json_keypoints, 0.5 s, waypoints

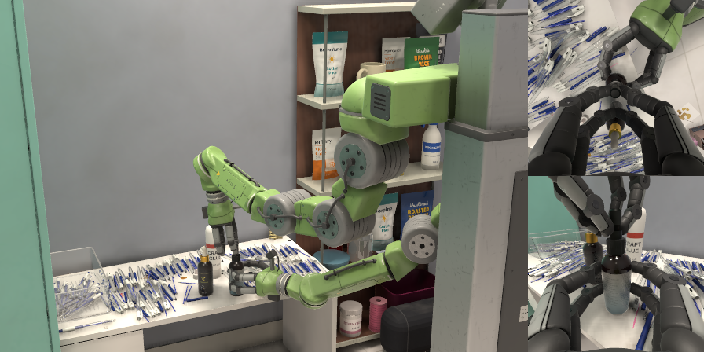R 574 306 60, 85 51 -9, 51 -86 1, 34, tips 19 -24 145, 18 26 146, -18 26 145, -18 -24 145. L 586 326 131, -4 -15 -99, -90 43 -3, 5, tips 19 10 145, 18 -12 145, -18 -4 145, -18 5 145. Camera -1031 901 867, 88 -37 -29, -39 -92 -1
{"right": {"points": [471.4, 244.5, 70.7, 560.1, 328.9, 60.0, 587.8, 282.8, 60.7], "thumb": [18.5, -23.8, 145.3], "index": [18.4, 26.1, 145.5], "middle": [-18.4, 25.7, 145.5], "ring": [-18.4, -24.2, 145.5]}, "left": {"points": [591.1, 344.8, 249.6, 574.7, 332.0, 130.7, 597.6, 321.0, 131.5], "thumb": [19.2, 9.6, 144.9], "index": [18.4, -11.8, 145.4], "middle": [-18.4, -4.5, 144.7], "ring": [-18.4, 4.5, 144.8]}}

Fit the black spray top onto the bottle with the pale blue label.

{"right": {"points": [471.9, 244.3, 70.5, 564.4, 322.5, 59.8, 584.5, 289.2, 60.3], "thumb": [18.4, 8.2, 130.3], "index": [18.4, -21.1, 119.4], "middle": [-18.4, -21.4, 119.4], "ring": [-18.4, 22.6, 118.5]}, "left": {"points": [591.1, 345.5, 248.8, 573.3, 332.9, 129.9, 599.3, 321.0, 130.7], "thumb": [18.9, 11.6, 145.2], "index": [18.4, -13.0, 145.5], "middle": [-18.4, -5.7, 144.9], "ring": [-18.4, 5.7, 145.0]}}
